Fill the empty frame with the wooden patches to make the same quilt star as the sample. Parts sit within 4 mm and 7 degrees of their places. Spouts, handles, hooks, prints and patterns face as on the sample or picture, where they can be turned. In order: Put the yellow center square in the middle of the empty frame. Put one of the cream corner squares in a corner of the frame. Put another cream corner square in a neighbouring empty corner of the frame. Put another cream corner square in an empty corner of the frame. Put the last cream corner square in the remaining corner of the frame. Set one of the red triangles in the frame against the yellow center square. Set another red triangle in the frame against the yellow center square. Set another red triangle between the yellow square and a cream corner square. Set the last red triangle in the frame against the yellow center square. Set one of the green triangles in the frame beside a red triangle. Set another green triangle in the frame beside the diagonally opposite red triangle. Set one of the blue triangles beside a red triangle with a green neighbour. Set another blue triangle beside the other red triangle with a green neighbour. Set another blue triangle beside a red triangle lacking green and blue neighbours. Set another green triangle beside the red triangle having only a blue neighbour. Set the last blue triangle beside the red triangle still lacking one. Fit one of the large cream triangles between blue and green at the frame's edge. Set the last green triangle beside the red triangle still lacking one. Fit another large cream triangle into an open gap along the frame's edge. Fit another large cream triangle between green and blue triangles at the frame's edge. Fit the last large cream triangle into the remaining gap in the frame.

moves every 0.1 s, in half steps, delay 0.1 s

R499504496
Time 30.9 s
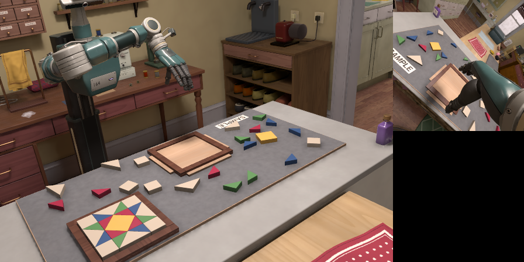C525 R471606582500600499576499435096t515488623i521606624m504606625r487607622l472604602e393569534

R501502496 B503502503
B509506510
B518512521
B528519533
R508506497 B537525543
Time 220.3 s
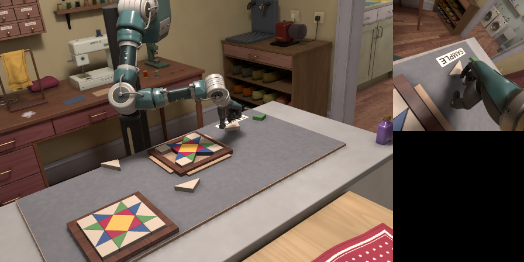C525 R517653584499600499547501588022t516521606i517572607m506543573r490540565l478539558e424607557

R589500576502460498500t501500500i500501500m500500502r500500501l500500501e627518528
R589502576500460500500l500500501e626510536
R587506576500460500500m500500501
R582506571500460498500
R573508564500460498500
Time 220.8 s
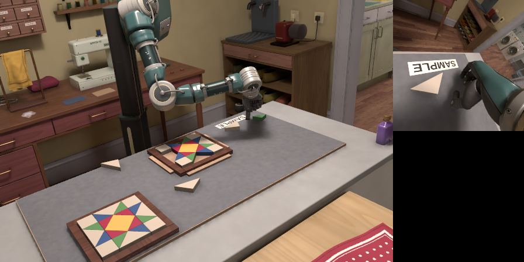C525 R537654601499600500517500599023t517521606i517573607m506543575r490540566l479539559e457611566

R558512550500462498500
R543514540500464500500
R525516523500472500500
R510512513500480498500
R501508504
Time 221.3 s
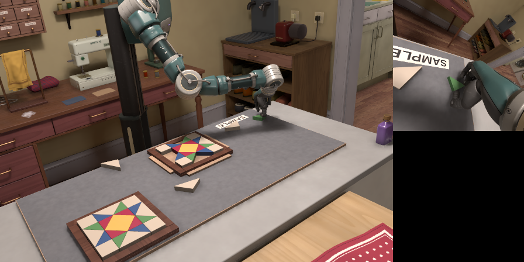C525 R552658613499600500483500599023t517521606i517573607m506543575r490540566l479539559e480606576

hold
R498500502
hold
hold
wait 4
R498506502
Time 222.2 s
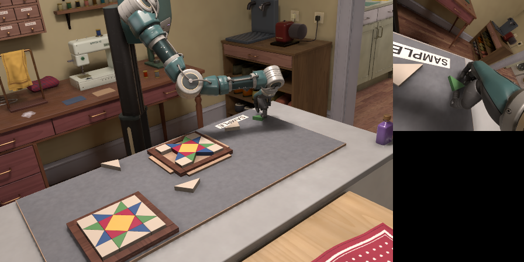C525 R552659614500600500481500598023t517521606i517573607m506543575r490540566l479539559e481606577

R498512504500498500500
R498514504
R498510502
R498506502
hold
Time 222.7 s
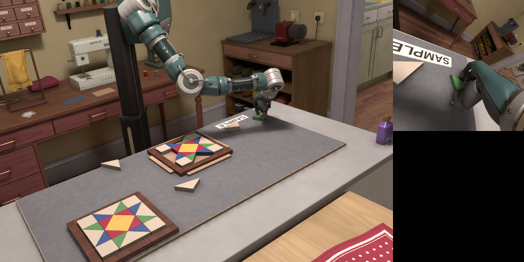C525 R552662614500600500480500598023t517521606i517573607m506543575r490540566l479539559e481606578

hold
Rt500503500i500498500
Rt500505500i500495500
hold
Ri500496500
Rt500502500i500496500
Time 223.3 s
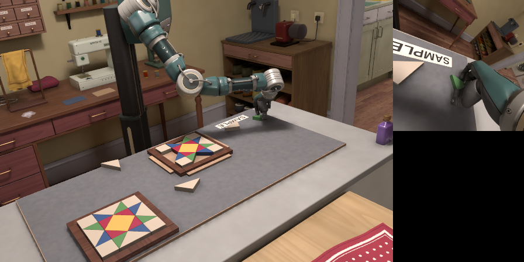C525 R552662614500600500480500598017t517525606i517569607m506543575r490540566l479539559e481606578

Ri500496500
Rt500498500i500499500
Rt500500499i500499499m500500498r500500498l500500498
Rt500502499i500498499m500500497r500500497
Rm500500497l500500497
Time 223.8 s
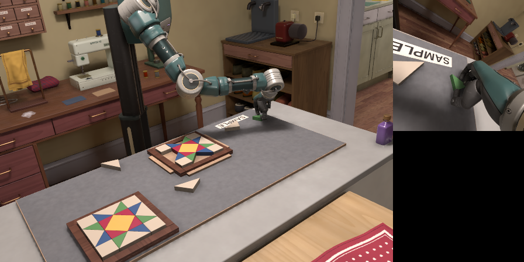C525 R552662614500600500480500598016t517525606i517567607m506543573r490540565l479539559e481606578

Ri500497500m500500497r500501498l500501498
Rr500501498
Rm500500498
hold
R498492502
R496484501498502500500
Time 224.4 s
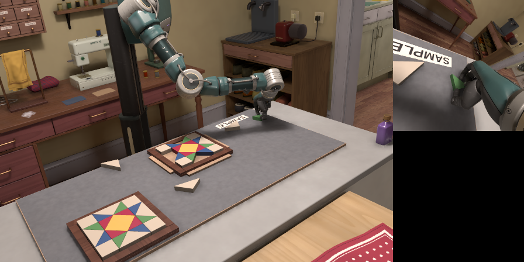C525 R552662614500600500480500598015t517525607i517567608m506543569r490541562l478540556e481606578

R487474494498508500500
R475472487500518500500
R468474480500528500500
R463480477500536500500
R463486477500540500500
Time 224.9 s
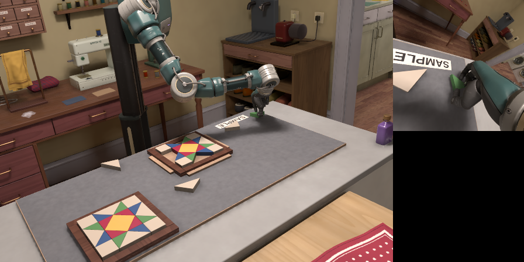C525 R548656611500600500491500600015t517526606i517567608m506543569r490541562l478540556e474608573

R462490479500540500500
R462490479500540500500
R461490477500540500500
R461492477500540500500
R461494477500538500500
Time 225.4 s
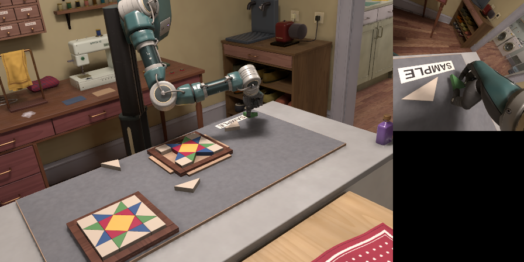C525 R538653604500600500527500596015t517526606i517567608m506543569r490541562l478540556e455612567

R461496477500538500500
R461496475500540500500e429506501
R461494477500540500500
R461494477500540500500
R461496477500540502500
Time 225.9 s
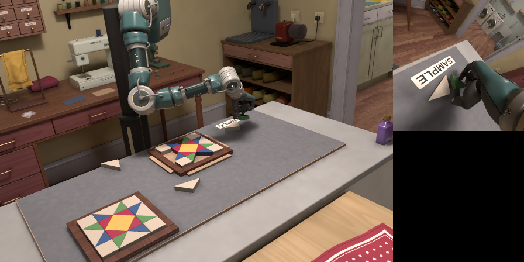C525 R528652597500600500558500581015t517526606i517567608m506543569r490541562l478540556e437613565

R461498477500540502500
R461498477498538500500
R461496477498538500500
R461496477500540500500e438500530
R461498477500540500500
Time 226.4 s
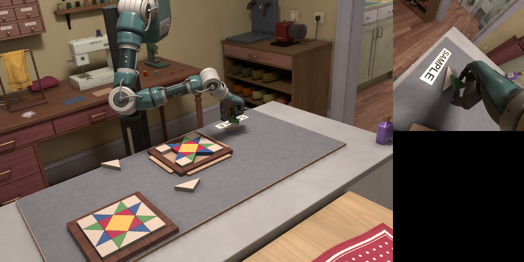C525 R519651590500600500583500556015t517526606i517567608m506543569r490541562l478540556e420613568

R460498479498540500500
R461498477498540500500
R461498477500540502500
R463498477500540502500
R463498475498538500500
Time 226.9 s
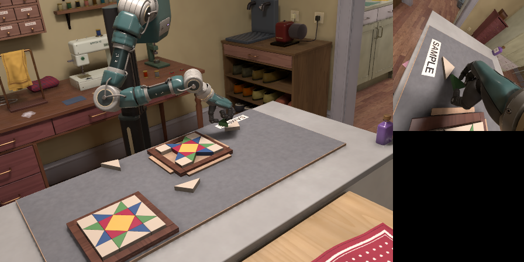C525 R509651584500600500597500523015t517526606i517567608m506543569r490541562l478540556e405613578

R461500477498538500500
R461500477500540500500e465500566
R463500477500540500500
R463500477500540502500
R461500475498540502500e474492545
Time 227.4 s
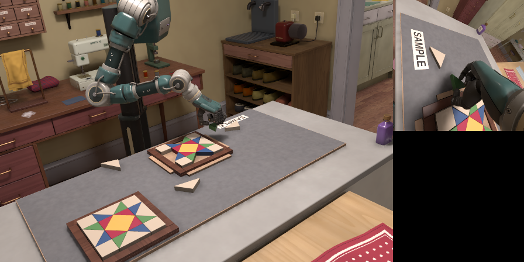C525 R499650577501600500599500488015t517526606i517567608m506543569r490541562l478540556e395613593

R461500475498540500500e467482520
R463500475498540500500e467478508
R463500477500540500500e474482515
R463500477500540500500e476484513
R463500477500538502500e475482503
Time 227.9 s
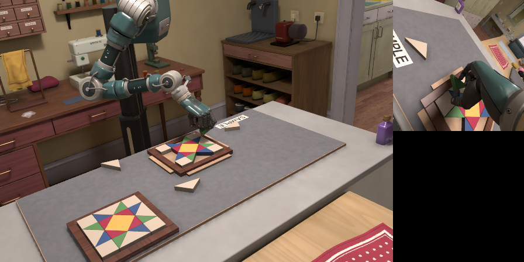C525 R489650570500600500589500454015t517526606i517567608m506543569r490541562l478540556e387609600

R463500475500538502500e476480495
R463500475500540500500e482486502
R465502477500540500500e485490508
R463502477500540502500e486488500
R463502477498540502500e487486492
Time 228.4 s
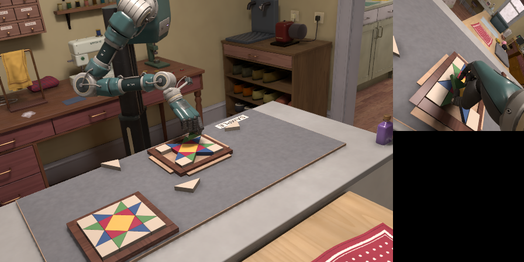C525 R479650563500600500567500426015t517526606i517567608m506543569r490541562l478540556e382605602

R463502475498540500500e490492497
R465502477500540500500e492494497
R465502477500540500500e496496498
R463504475500540502500e497494492
R463504475500540502500e501502504
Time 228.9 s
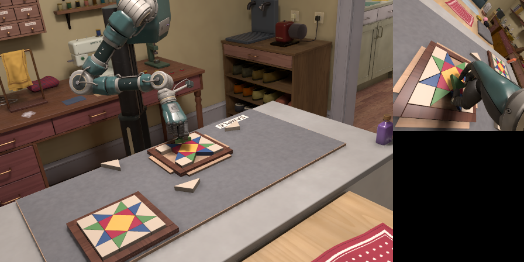C525 R470651556501600500537500407015t517526606i517567608m506543569r490541562l478540556e379602601

R465504475500538502500e502502500
R465508477500538500500e502502496
R467510478500538500500e504504499
R476512485500530500500e508508501
R487512492500520502500e506506497
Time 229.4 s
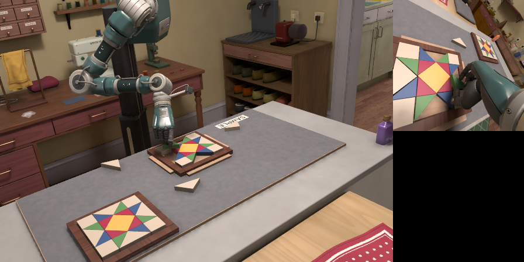C525 R460653550501600500503500400015t517526606i517567608m506543569r490541562l478540556e379603601

Re505502495
hold
hold
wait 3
R504500501
hold
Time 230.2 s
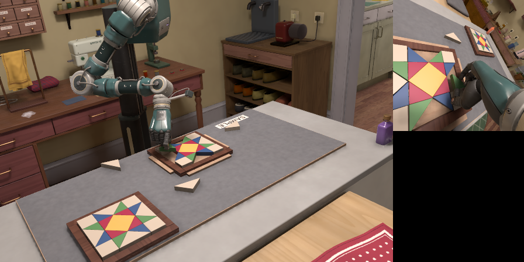C525 R458654548500600500494500400015t517526606i517567608m506543569r490541562l478540556e380603601

hold
hold
R502506502
R504512501
R504512502
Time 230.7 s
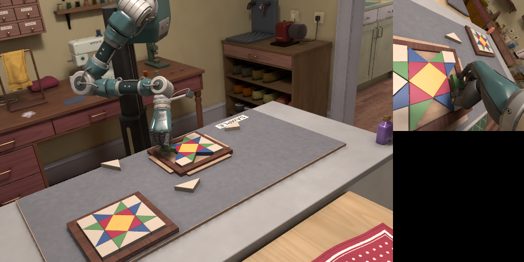C525 R458655548500600500494500400015t517526606i517567608m506543569r490541562l478540556e381604601

R502510502
R501506504
R503502506
R507500507
R507500507
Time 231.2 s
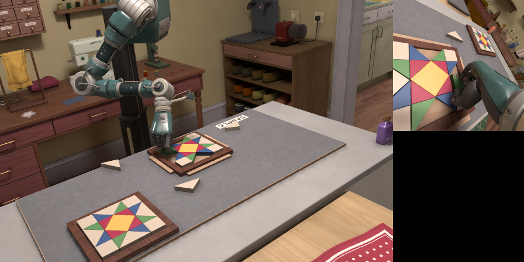C525 R459657549500600500494500400015t517526606i517567608m506543569r490541562l478540556e381604602

R503502506
hold
R501502504
R502504502
R502506502
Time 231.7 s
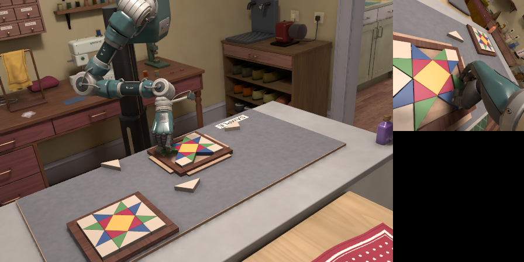C525 R460658550500600500494500400015t517526606i517567608m506543569r490541562l478540556e382605603

R502506500
hold
hold
hold
Rt499500500i500498499
Rt500499500i500499500
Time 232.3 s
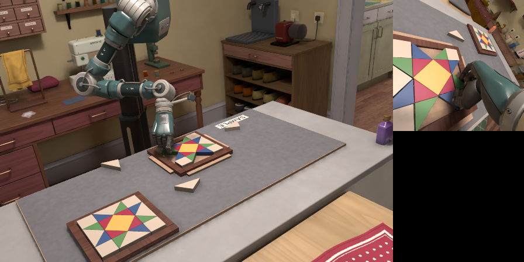C525 R460659550500600500494500400015t517526606i517567608m506543569r490541562l478540556e382605603

Ri500501500
Rt500498500i500502500
Ri500504500m500500501r500500501
Rt500499500m500500503r500500502l500500502
R502496502m500500504l501499502
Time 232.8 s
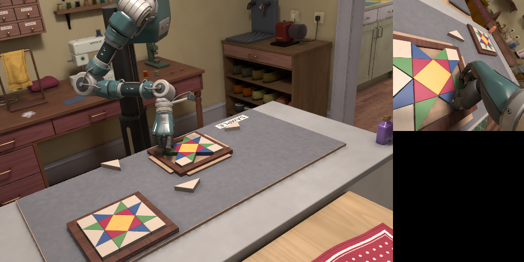C525 R460658550500600500494500400018t517523607i517570608m506543570r490541562l478540556e382605603

R502488502i500500499r500500502l501499503
R490482501498504500500t499495500i499505499m500500502r500500502e488490497
R468478496498508500500t498491502i498509501e476480501
R443480491500512500500m500500501r500499501e458462499
R423484486500516500500r500499501e444444493
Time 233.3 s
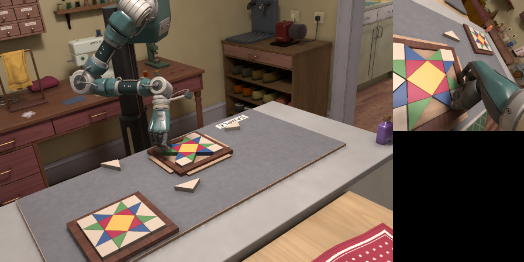C525 R457655549500600499492499400025t516519607i516575608m506543574r490541565l479539559e380603603

R411490483500518500500e441436503
R404496482500518500500e447438521
R399500483500520500500e455442535
R397502483500520500500e461444537
R402504481500520500500e471452535
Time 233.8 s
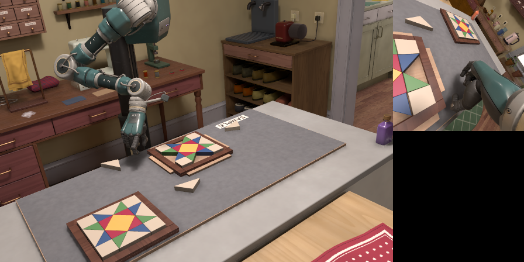C525 R431653544500600500474500403032t515514608i515579609m506543574r490540566l479539559e366588606

R409508482500520502500e485470540
R425514484500520502500
R443518489498520502500
R463518493498516500500
R482516498500512500500
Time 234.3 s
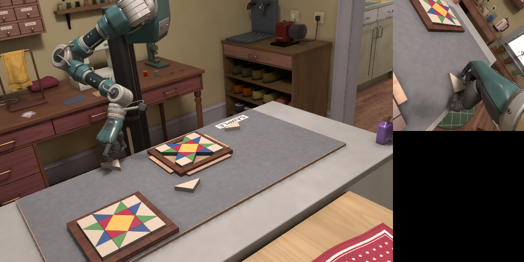C525 R411657539500600500458500409032t515514608i515579609m506543574r490540566l479539559e362581615

R494512501
hold
hold
hold
R504508501
R504514501
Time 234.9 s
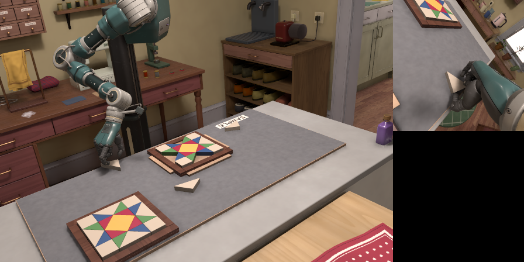C525 R409659539500600500455500411032t515514608i515579609m506543574r490540566l479539559e363582616

R504516501
R502512500
hold
R502502502
hold
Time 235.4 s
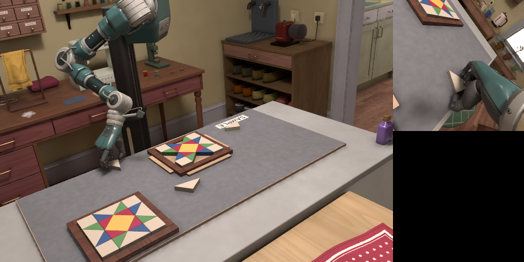C525 R410662539500600500455500411032t515514608i515579609m506543574r490540566l479539559e364584616

Rt501505498i501495498
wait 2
Rt501504499i501495500
Rt501504500
Rt500499500i500499500
Rt500501499i500498499m500500499r500500499l500500499
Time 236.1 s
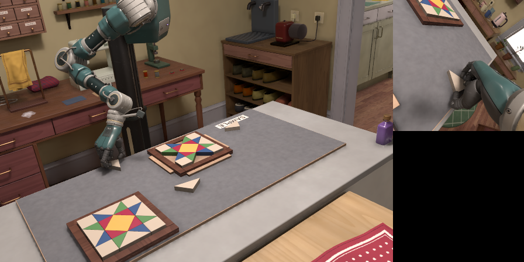C525 R410662539500600500455500411024t517519607i517574608m506543574r490540566l479539559e364584616

Rm500500497r500500497l500500498
Rt500503499i500498499l500500497
Rm500500497r500500497
Rm500500497l500501498
Rr500501498
hold
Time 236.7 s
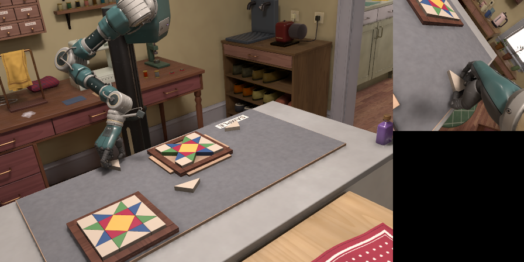C525 R410662539500600500455500411025t517519606i516574608m506543570r490540562l479540556e364584616

R502496500
R502488500
R510476501500496500500
R526466501500488500500e488484482
R550464500500478500500e488486468
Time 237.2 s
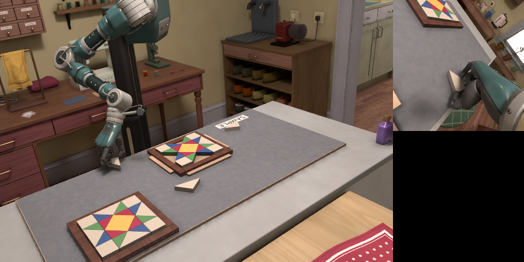C525 R411659539500600500456500410024t517520606i516574608m506543569r491541561l479540556e364583616

R575468497500468500500e494496455
R597474496500462500500e503508444
R609480498500460500500e514524437
R615484498500460500500e530546451
R617488497500460500500e539552448
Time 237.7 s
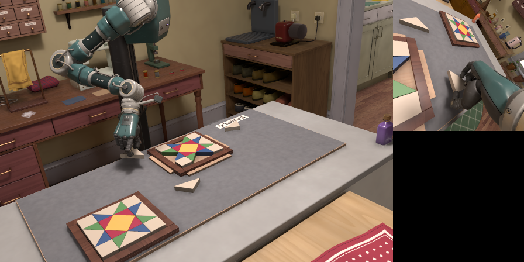C525 R432652538500600500485500401024t517520606i516574608m506543569r491541561l479540556e364584605

R617492497500460500500e541544433
R617496497500460500500e543534419
R615500496500460500500e547530415
R617500497500460500500e553528416
R613502498500460498500e556524420
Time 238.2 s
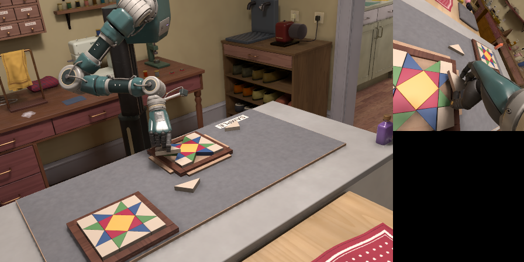C525 R462651537500600500521500402024t517520606i516574608m506543569r491541561l479540556e375595588

R605504497500460498500e554514426
R587508499500460500500e545504433
R569510499500460500500e532492440
R546512500500466498500e518486454
R526514501500476498500t499502500i501496499l500500499
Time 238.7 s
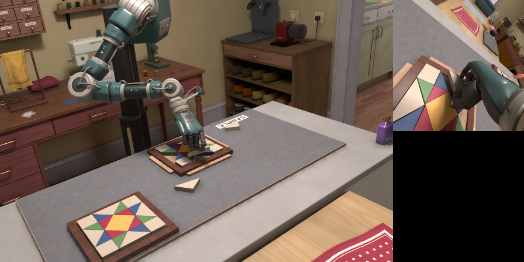C525 R485653537499600500554500416024t517520606i516574608m506543569r491541561l479540556e388598570

R512510503500488498500
hold
R500500502500498500500
hold
hold
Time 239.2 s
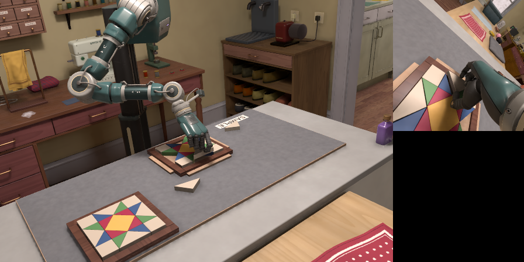C525 R487654537500600500561500420025t516519607i517574608m506543569r491541561l478540555e389597566

R500504502500502500500
R500510502500504500500
R500512502
R500508502
R499506504
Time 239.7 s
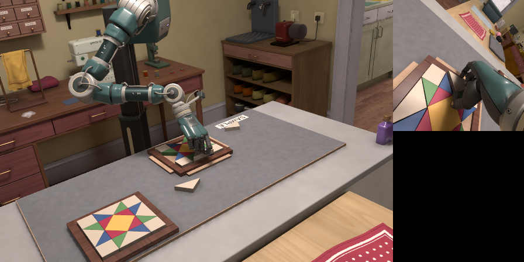C525 R487656537500600500559500419025t516519607i517574608m506543569r491541561l478540555e390598567

R497504506
R497502506
R497500506
R499502504
R500504502
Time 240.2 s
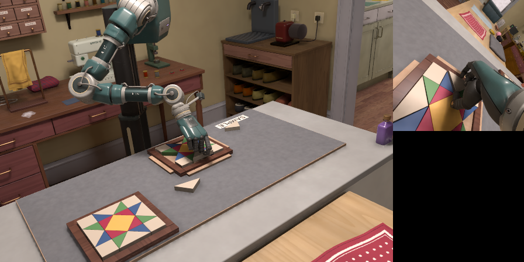C525 R486657537500600500559500419025t516519607i517574608m506543569r491541561l478540555e389598568

R502506502
R500508502
hold
R500502502
hold
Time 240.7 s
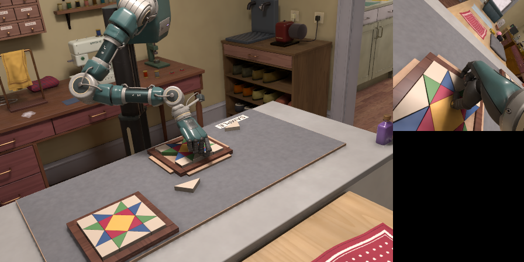C525 R486659537500600500559500419025t516519607i517573608m506543569r491541561l478540555e389599568

hold
hold
R502498502500498500500t500502499i500498499
Rt500501500i500499500
R502500502t500499500i500501500
Rt499498500
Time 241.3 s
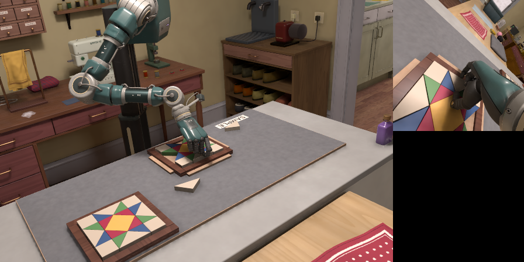C525 R486659537500600500560500420025t516519607i517574608m506543569r491541561l478540555e389598568

Ri500503500
Rt500498500i499503500m500500503r500500502l500500502
Rm500500504r500499503
Rm500500504l500500503
R500498502m500500503r500500502
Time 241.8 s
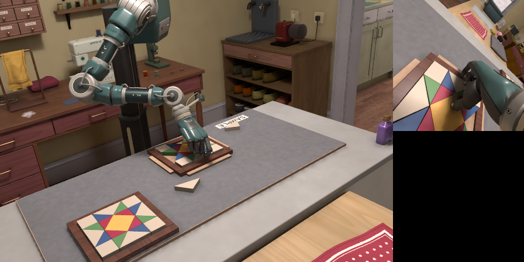C525 R487659537500600500560500420029t516516607i516577608m506543572r491540563l478540556e389598568

R500490502r500500502l500500502
R500482500t500498501i500502501
R497478479498502500500l501499502
R490478452498504500500
R486482434500506500500e498472467
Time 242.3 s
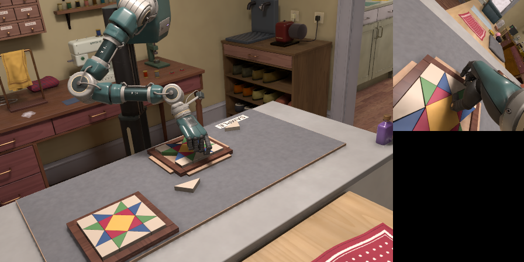C525 R486655535500600500559500419031t516515608i516579609m506543574r491540565l479539559e389597567

R485488426500510500500r499500501e502474466
R485492424500510500500
R485496424500510500500
R485498424500510500500
R485502424498512500500
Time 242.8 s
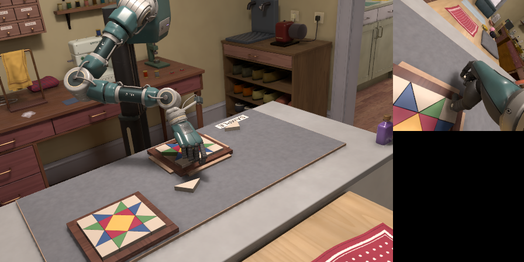C525 R483653517500600500553500416032t516514608i516579609m506543574r490540566l479539560e390592560

R486506422498512500500
R485510426500510500500
R486512434500510500500e519492476
R488516448498510500500e518496482
R494518469498508500500
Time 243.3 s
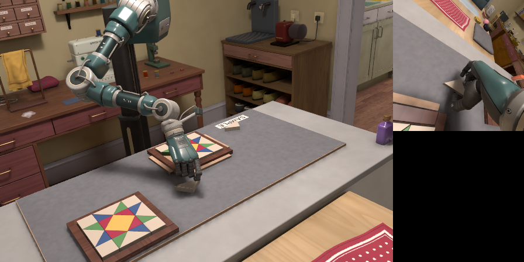C525 R479656496500600500544500410032t516514608i516579609m506543574r490540566l479539560e394590554

R496516487
R500508498500502500500
R500504502
hold
hold
